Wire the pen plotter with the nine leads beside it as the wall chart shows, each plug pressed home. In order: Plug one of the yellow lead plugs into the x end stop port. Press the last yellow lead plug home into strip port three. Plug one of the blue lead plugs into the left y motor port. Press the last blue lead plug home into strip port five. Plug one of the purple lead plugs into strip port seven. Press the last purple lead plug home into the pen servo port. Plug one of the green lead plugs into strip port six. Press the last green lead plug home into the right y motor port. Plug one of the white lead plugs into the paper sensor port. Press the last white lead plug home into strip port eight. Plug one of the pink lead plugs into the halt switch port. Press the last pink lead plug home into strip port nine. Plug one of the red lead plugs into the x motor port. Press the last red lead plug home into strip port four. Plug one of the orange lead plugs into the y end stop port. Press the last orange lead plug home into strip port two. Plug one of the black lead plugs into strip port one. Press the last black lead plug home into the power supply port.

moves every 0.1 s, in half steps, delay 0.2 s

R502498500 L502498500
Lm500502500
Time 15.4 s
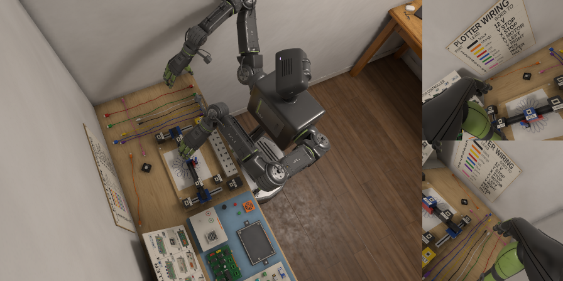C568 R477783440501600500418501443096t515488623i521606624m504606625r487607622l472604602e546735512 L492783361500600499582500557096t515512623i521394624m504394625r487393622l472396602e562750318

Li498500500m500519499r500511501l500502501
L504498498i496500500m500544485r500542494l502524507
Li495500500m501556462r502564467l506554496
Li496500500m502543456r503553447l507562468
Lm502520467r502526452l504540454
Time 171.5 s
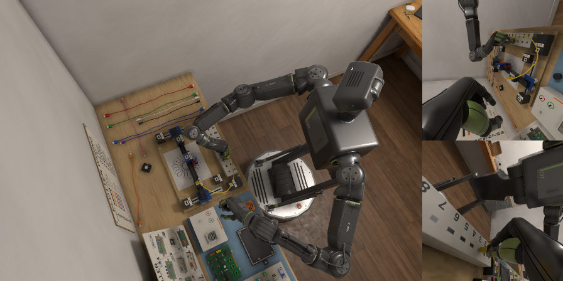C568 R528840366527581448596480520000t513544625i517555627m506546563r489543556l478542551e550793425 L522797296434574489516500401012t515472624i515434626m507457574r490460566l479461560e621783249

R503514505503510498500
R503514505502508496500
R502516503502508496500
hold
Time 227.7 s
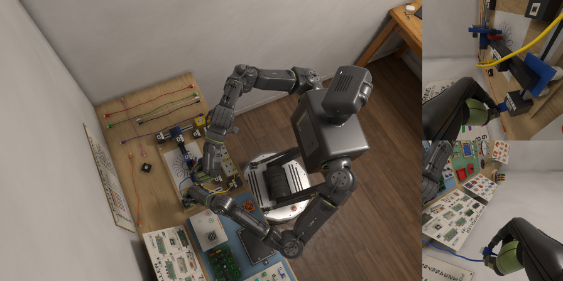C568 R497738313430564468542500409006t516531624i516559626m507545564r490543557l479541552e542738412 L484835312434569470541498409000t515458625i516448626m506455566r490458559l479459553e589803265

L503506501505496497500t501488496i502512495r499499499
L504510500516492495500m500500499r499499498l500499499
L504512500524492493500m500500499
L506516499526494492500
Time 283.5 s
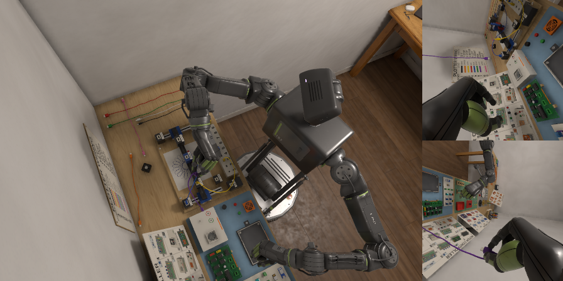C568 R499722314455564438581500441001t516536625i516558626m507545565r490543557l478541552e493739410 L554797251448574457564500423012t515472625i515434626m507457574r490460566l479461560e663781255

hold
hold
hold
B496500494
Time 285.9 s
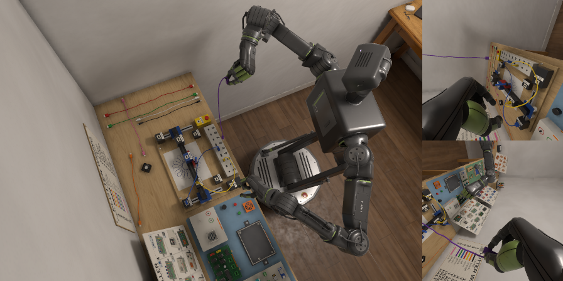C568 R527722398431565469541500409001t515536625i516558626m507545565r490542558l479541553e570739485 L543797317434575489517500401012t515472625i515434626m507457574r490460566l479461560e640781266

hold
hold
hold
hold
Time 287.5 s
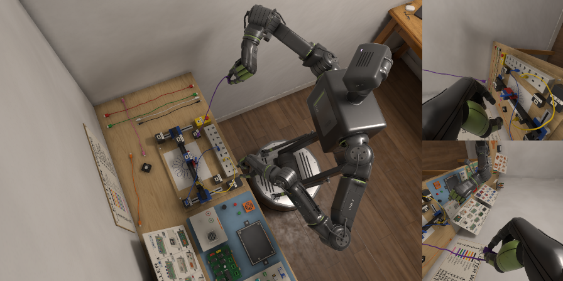C568 R528722399430564469541500409001t516536625i516558626m507545565r490542558l479541553e571739485 L542798341434573483524500403016t515475625i515431626m507457574r490460566l479461560e627786271

L493504625499490503500
L489504623500488504500
L487504619500488504500
L487504610499490503500
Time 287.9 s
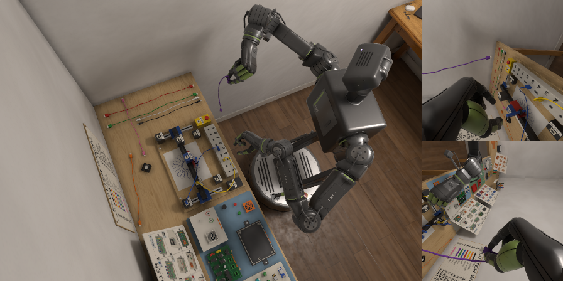C568 R527722399430565469541500409001t516536625i516558626m507545565r490542558l479541553e571739485 L540800367434572478531499405016t515475625i515431626m507457574r490460566l479461560e605793287

L486504597499492503500
L483506580499494503500
L478506564499494503500
L473506541
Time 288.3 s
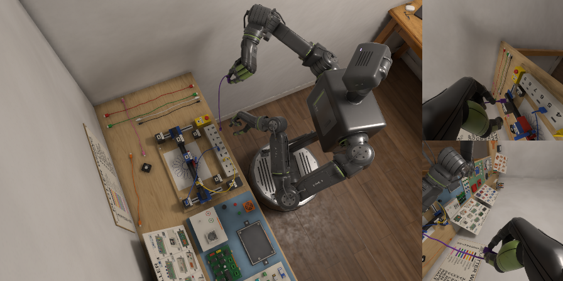C568 R527722400430564469541500409001t516536625i516558626m507545565r490542558l479541553e571739485 L536801389435570472538499408016t515475625i515431626m507457574r490460566l479461560e589796310

L473506521501498502500
L482504506
hold
hold
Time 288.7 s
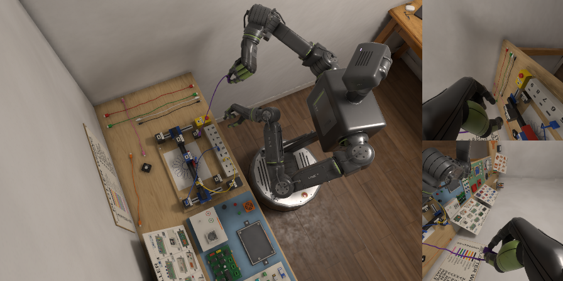C568 R527722400430564468541499409001t516536625i516558626m507545565r490542558l479541553e571739485 L530803397435570470541500409016t515475625i515431626m507457574r490460566l479461560e585796321

hold
hold
hold
hold
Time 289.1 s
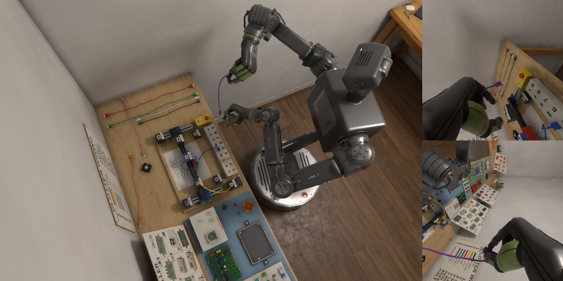C568 R528722399430564468541500409001t516536625i516558626m507545565r490542558l479541553e571739485 L530803397435570471541500409016t515475625i515431626m507457574r490460566l479461560e585796321

L502498496
hold
hold
hold
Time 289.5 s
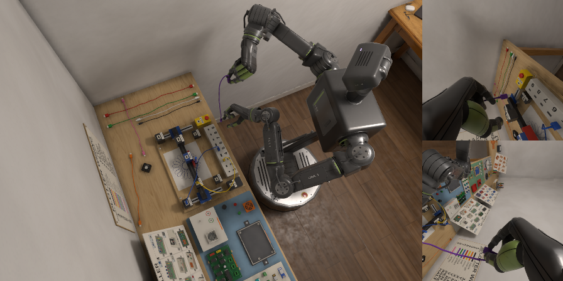C568 R527722400430564468541499409001t516536625i516558626m507545565r490542558l479541553e571739485 L530803397435570471541500409016t515475625i515431626m507457574r490460566l479461560e585796321

hold
hold
hold
Rt502507498
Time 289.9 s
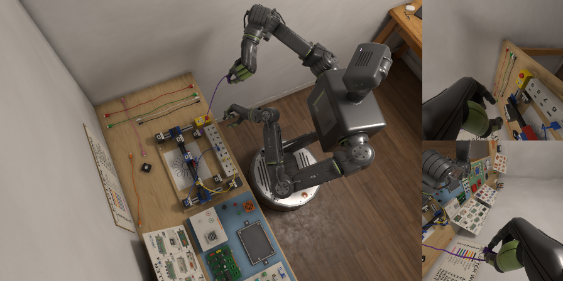C568 R527722400430564468541499409001t516536625i516558626m507545565r490542558l479541553e571739485 L530803397435570471541500409016t515475625i515431626m507457574r490460566l479461560e585796321

hold
hold
hold
hold
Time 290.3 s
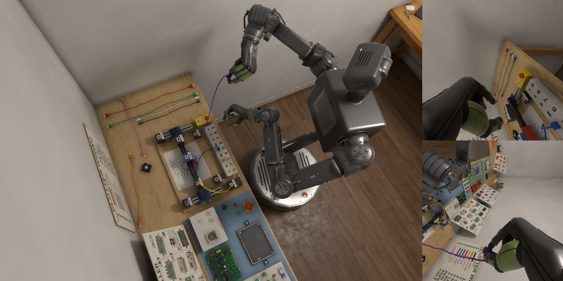C568 R527722399430564468541499409001t517536625i516558626m507545565r490542558l479541553e571739485 L530803397435570471541500409016t515475625i515431626m507457574r490460566l479461560e585796321

hold
hold
hold
hold
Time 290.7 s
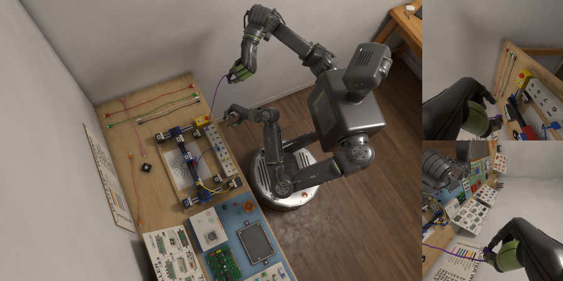C568 R527722399430564468541499409001t517536625i516558626m507545565r490542558l479541553e571739485 L530803397435570471541500409016t515475625i515431626m507457574r490460566l479461560e585796321

hold
Rt499508498
hold
hold
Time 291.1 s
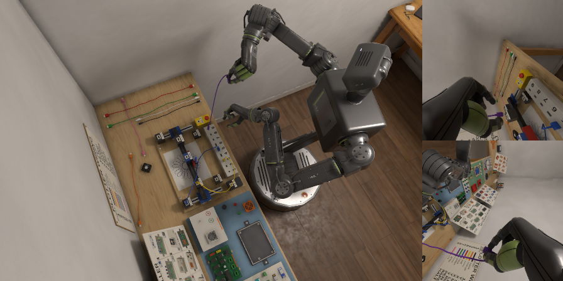C568 R527722399430564468541499409001t517536625i516558626m507545565r490542558l479541553e571739485 L530803397435570471541500409016t515475625i515431626m507457574r490460566l479461560e585796321

hold
hold
hold
hold
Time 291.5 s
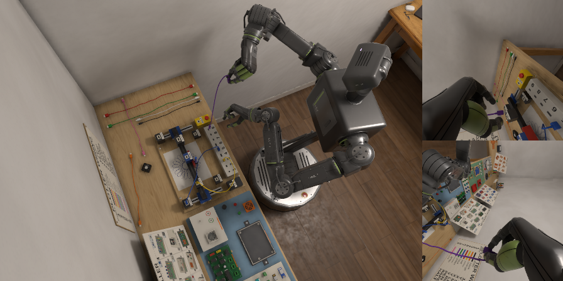C568 R527722399430564468541499409001t516536625i516558626m507545565r490542558l479541553e571739485 L530803397435570471541500409016t515475625i515431626m507457574r490460566l479461560e585796321

hold
hold
hold
hold
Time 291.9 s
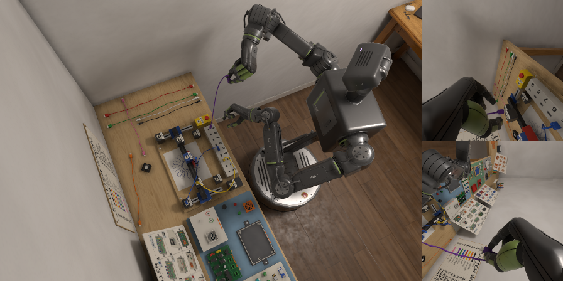C568 R527722399430564468541499409001t516536625i516558626m507545565r490542558l479541553e571739485 L530803397435570471541500409016t515475625i515431626m507457574r490460566l479461560e585796321

hold
hold
hold
hold
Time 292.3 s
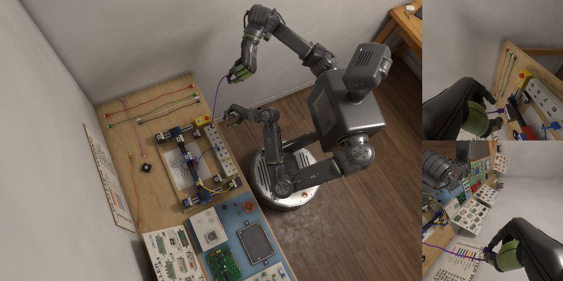C568 R527722399430564468541499409001t516536625i516558626m507545565r490542558l479541553e571739485 L530803397435570471541500409016t515475625i515431626m507457574r490460566l479461560e585796321

hold
hold
hold
hold
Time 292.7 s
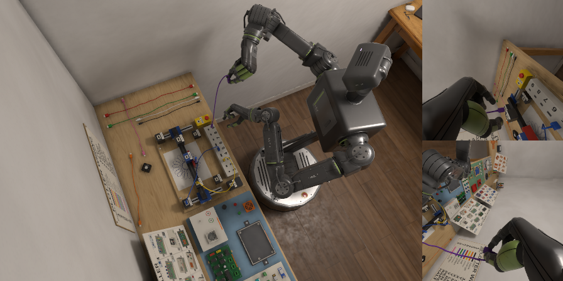C568 R527722399430564468541499409001t516536625i516558626m507545565r490542558l479541553e571739485 L530803397435570471541500409016t515475625i515431626m507457574r490460566l479461560e585796321

hold
hold
hold
hold
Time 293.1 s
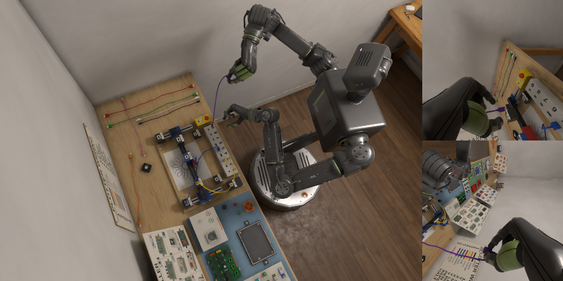C568 R527722399430564468541499409001t516536625i516558626m507545565r490542558l479541553e571739485 L530803397435570471541500409016t515475625i515431626m507457574r490460566l479461560e585796321

hold
hold
hold
L498498497500508500500t500498500i500502500
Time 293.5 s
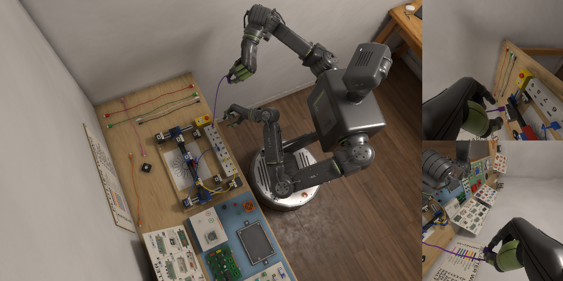C568 R527722399430564468541499409001t516536625i516558626m507545565r490542558l479541553e571739485 L530803397435570471541500409016t515475625i515431626m507457574r490460566l479461560e585796321

L494500494500518500500
L490502492501528502500
L488506491499534503500
L480508491499540503500
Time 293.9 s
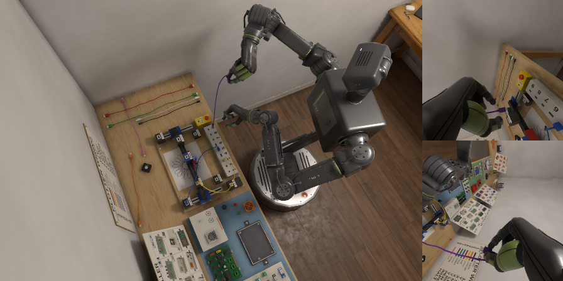C568 R527722400430564468541499409001t516536625i516558626m507545565r490542558l479541553e571739485 L529803397432570476533500405013t515473625i516433626m507457574r490460566l479461560e585796319

L474508492498544501500
L470506492496542500500
L467506496489538502500
L472508500480528502500
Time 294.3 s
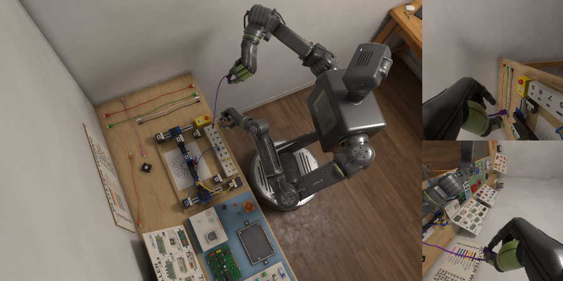C568 R528722399430564468541500409001t516536625i516558626m507545565r490542558l479541553e571739485 L524805396427569496503498400013t515473625i516433626m507457574r490460566l479461560e588794311

L477506504476518503500
L481504504478510502500
L483504503485506502500
hold
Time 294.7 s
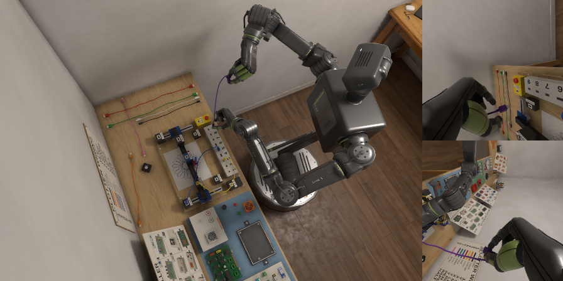C568 R527722399430564469541500409001t516536625i516558626m507545565r490542558l479541553e571739485 L517807397426568500485484402013t515473625i516433626m507457574r490460566l479461560e585788312

L500498500497500499500
hold
L503498498500500500500
Lt500496500i500505500
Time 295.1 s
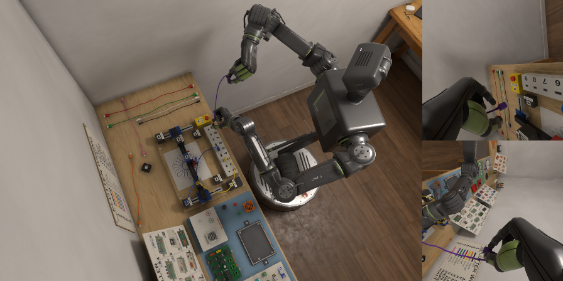C568 R527722399430564468541500409001t516536625i516558626m507545565r490542558l479541553e571739485 L515807397427568498484479404013t515473625i516433626m507457574r490460566l479461560e583786314

L504500500501498502500t500495499i500506499l500500499
L505502501502496503500t500495500i500506500l500501500
Lt500495500i500506500
hold
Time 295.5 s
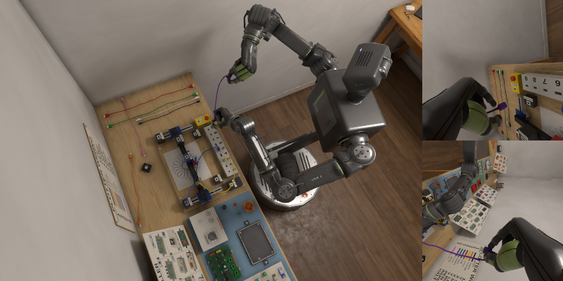C568 R527722399430564468541499409001t516536625i516558626m507545565r490542558l479541553e571739485 L515808398426567497484479403007t515469624i516438625m507457574r490460566l479461559e583786314

Lt500496500i501506500
L502498499t500495500i501506500l500499500
Lt500495500i501506500
Lt500495500i501507499
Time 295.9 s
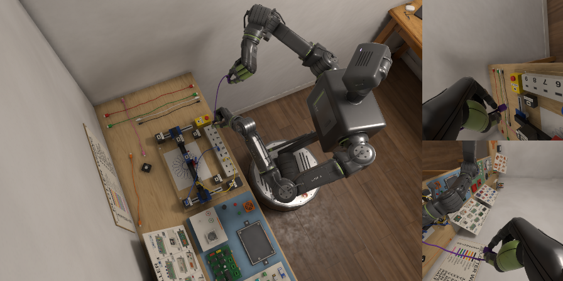C568 R527722399430564468541499409001t516536625i516558626m507545565r490542558l479541553e571739485 L516808398426567497485480403000t515465625i516443626m507457574r490460566l479462560e584787314

Lt500494500i501507498
Lt500494499
Lt500492499
Lt499496499i500503499
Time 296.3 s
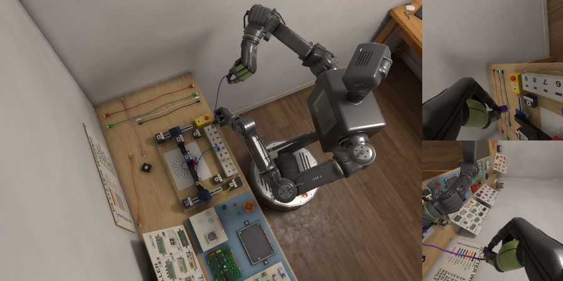C568 R527722399430564468541499409001t516536625i516558626m507545565r490542558l479541553e571739485 L515808398426567497485480403000t516461625i517448626m507457574r490460566l478461560e584787314

Lt500492497i501508497m500500499r500500499l501500498
Lt501491497i502511497m500500497r500500497
Ll501500497
Lt500493497i501508497m500500497r500500497
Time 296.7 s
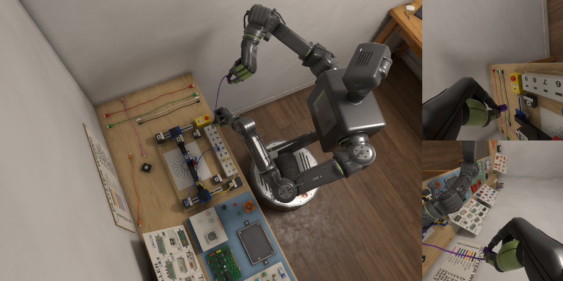C568 R527722399430564468541499409001t516536625i516558626m507545565r490542558l479541553e571739485 L515808398426567497485480403000t515459625i516447626m507457573r490460565l479461559e584787314

Lt500495498i501506498m500500497r500500497l500500498
Lm500500497l500500498
Lr500499498l500499498
hold
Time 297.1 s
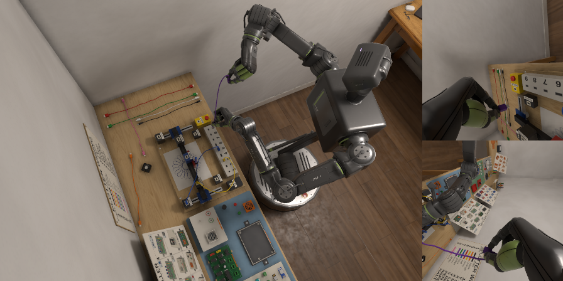C568 R527722399430564468541499409001t516536625i516558626m507545565r490542558l479541553e571739485 L515808398426567497485480403000t515459625i517448626m507457569r490460562l479460556e584787314

hold
R505506497 L505502497503492501500
R508514493 L507506496504482502500
R508520490 L507512496508474502500
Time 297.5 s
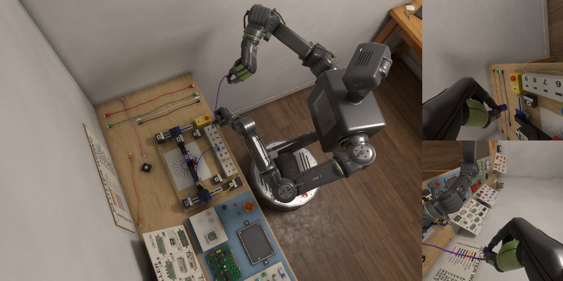C568 R528722399430564468541499409001t516536625i516558626m507545565r490542558l479541553e571739485 L515808398426567497486480403000t516460625i517448626m507457568r490459560l479459555e584787314

R508524490 L509516495514468501500
R509534492 L508522493521464499500
R510542489 L508530493523462500500
R510550489 L509544495518460499500
